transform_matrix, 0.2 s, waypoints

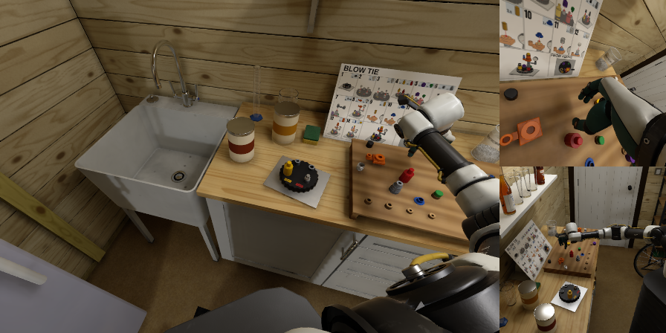R 358 -743 1035, 1 0 -100, 12 -99 0, 41, tips 15 19 124, 24 74 125, 6 75 125, -10 40 66, -21 39 59. Base. Head -21 48. Camera 64 -36 1548, 62 -24 -75, -36 -93 0
matrix: 0.992 0.122 0.006 0.358 0.122 -0.992 0.001 -0.743 0.006 -0.001 -1.000 1.035; gripper: 0.041; thumb: 0.015 0.019 0.124; index: 0.024 0.074 0.125; middle: 0.006 0.075 0.125; ring: -0.010 0.040 0.066; little: -0.021 0.039 0.059
base: 0.000 0.000 0.000
head: -0.367 0.839

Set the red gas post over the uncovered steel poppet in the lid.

matrix: 0.982 -0.189 -0.002 0.340 -0.189 -0.982 -0.003 -0.721 -0.002 0.003 -1.000 1.039; thumb: 0.014 0.019 0.124; middle: 0.006 0.074 0.125; ring: -0.010 0.040 0.065; little: -0.022 0.039 0.059
base: 0.000 0.000 0.001
head: -0.364 0.838
